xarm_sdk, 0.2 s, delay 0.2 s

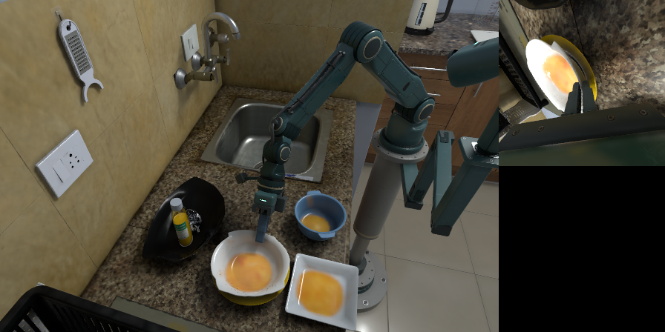R 363 479 916, 4 59 -81, -5 -80 -59, 5. Camera 254 928 1589, 21 -70 -68, -96 -26 -2
arm.set_servo_cartesian([363.0, 479.3, 915.9, -143.6, 0.0, -3.7])
arm.set_gripper_position(39)

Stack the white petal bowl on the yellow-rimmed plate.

arm.set_servo_cartesian([363.1, 479.2, 914.2, -143.5, 0.0, -3.7])
arm.set_gripper_position(0)
